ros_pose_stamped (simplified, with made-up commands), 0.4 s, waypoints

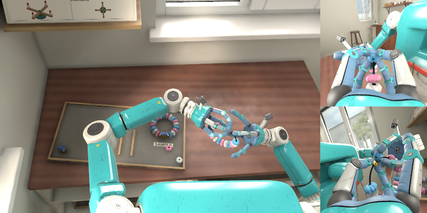R 343 -105 224, -16 89 42, 38 45 -81, 6, tips 0 -9 123, 76 0 122, 0 10 123, -76 0 122. L 356 -82 238, -56 -83 2, -60 42 68, 21, tips 0 17 123, 17 0 123, 0 -17 123, -17 0 123. Base. Camera -138 196 1080, 57 -5 -82, -3 -100 4
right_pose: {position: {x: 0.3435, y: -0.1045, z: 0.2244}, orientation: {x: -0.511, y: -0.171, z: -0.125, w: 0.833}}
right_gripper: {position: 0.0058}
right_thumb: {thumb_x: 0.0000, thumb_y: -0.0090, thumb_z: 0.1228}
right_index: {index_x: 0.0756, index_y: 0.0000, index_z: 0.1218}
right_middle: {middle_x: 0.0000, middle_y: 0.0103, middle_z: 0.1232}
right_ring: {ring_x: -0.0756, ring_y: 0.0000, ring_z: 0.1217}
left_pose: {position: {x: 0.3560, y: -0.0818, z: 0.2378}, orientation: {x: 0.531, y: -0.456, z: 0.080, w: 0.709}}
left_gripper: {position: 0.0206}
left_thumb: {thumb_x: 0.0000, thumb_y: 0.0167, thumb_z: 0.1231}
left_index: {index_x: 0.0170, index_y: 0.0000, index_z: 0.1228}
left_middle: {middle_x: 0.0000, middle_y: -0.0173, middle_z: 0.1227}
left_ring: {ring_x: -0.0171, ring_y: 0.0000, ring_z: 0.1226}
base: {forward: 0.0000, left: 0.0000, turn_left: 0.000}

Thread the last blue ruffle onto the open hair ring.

right_pose: {position: {x: 0.3434, y: -0.1041, z: 0.2242}, orientation: {x: -0.511, y: -0.171, z: -0.125, w: 0.833}}
right_gripper: {position: 0.0000}
right_thumb: {thumb_x: 0.0000, thumb_y: -0.0027, thumb_z: 0.1195}
right_index: {index_x: 0.0748, index_y: 0.0000, index_z: 0.1217}
right_middle: {middle_x: 0.0000, middle_y: 0.0006, middle_z: 0.1183}
right_ring: {ring_x: -0.0750, ring_y: 0.0000, ring_z: 0.1221}
left_pose: {position: {x: 0.3590, y: -0.0783, z: 0.2332}, orientation: {x: 0.532, y: -0.457, z: 0.080, w: 0.708}}
left_gripper: {position: 0.0061}
left_thumb: {thumb_x: 0.0000, thumb_y: 0.0113, thumb_z: 0.1208}
left_index: {index_x: 0.0106, index_y: 0.0000, index_z: 0.1203}
left_middle: {middle_x: 0.0000, middle_y: -0.0107, middle_z: 0.1202}
left_ring: {ring_x: -0.0107, ring_y: 0.0000, ring_z: 0.1202}
